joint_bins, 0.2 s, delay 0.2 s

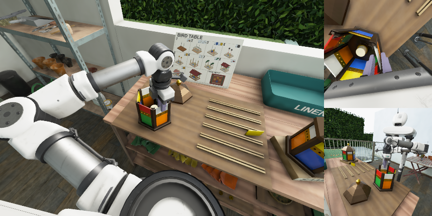R joints -77 101 76 124 73 95 0, 612 84 161, 0 0 -100, -76 -65 0, 19. Torso joints 637. Base. Camera 247 14 576, 65 12 -75, 18 -98 0

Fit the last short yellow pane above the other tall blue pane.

128 130 125 127 125 130 128 47 128 128 128 128
